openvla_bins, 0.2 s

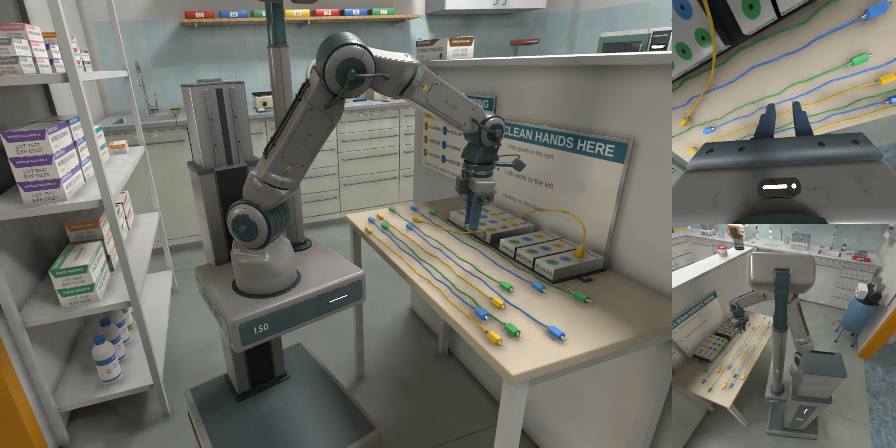R 330 -5 981, 2 91 42, 0 42 -91, 24. Base. Camera 1193, -5 -93 -37

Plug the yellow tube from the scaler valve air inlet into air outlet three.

106 121 162 132 143 168 55 128 128 128
